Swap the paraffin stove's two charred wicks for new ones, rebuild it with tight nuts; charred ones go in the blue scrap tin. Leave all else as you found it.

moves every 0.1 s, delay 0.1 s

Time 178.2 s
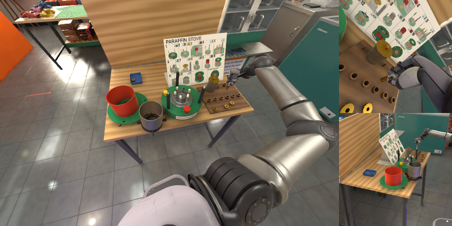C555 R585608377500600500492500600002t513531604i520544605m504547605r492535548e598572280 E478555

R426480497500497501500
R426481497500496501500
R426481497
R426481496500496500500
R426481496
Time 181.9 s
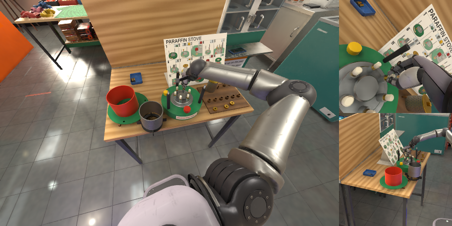C555 R522610375499600500483500598002t513531604i521544605m506547606r492536547e581554301 E478555

Rt501513495i498496499m499489494
hold
hold
R500500500t500507498i499497499m499495498
Rt500501500i500499499m499500500
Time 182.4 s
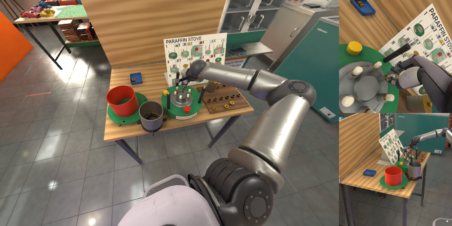C555 R522611375499600500483500598003t514530604i521545606m506547606r492536547e581555300 E478555

Rt500499500i500501499m500502500
Rt500498500i500502500m500503500
Rt500497500i500504500m501504500
R499500499t500492500i500510500m500508500r500499502
Rt499492500i500510500r500499504
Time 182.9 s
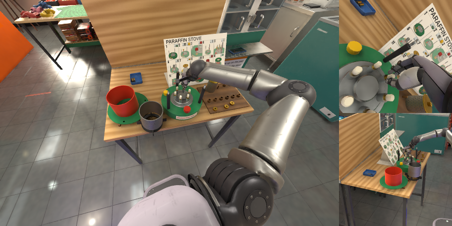C555 R522611375499600500483500598008t514528605i521547605m506550606r492536547e581555300 E478555

Rt499496500i499507500r500499504
Rr500499505
Rt500501500r500499504
R499491499r500500503
R499477499r500500502
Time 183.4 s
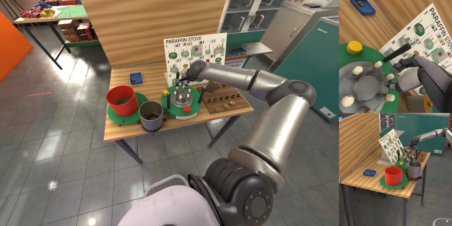C555 R522611375499600500483500598023t513521605i520557605m506557606r492534554e581555300 E478555

R499459499e502493496
R500443499e500488496
R508440503e502489494
R523448509500499499500e505494493
R539468516500498499500t500492500i500508500m499508499
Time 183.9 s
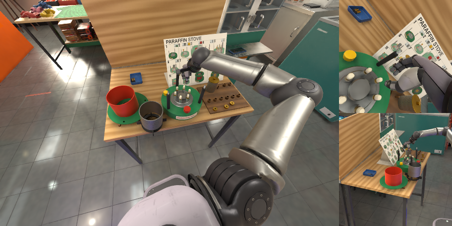C555 R523597375499600500483500598023t513522605i520557605m506557606r492534555e581552299 E478555

R553491521500497500500t500484500i500516500m499516499
R562509525500496500500t500477500i500523500m500523500
R566518527500496500500t500480500i500519500m500519500
R567521527501496499500
R567522527501496499500
